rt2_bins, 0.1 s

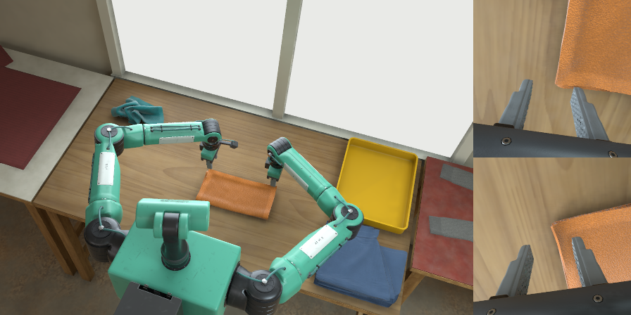R 666 -140 79, 5 0 -100, -100 0 -5, 44. L 656 126 81, 6 0 -100, -100 1 -6, 44. Base. Camera -481 -323 1780, 56 17 -81, 33 -94 3

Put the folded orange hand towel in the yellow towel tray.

0 127 128 127 128 128 128 152 126 128 127 129 129 129 154 128 128 128
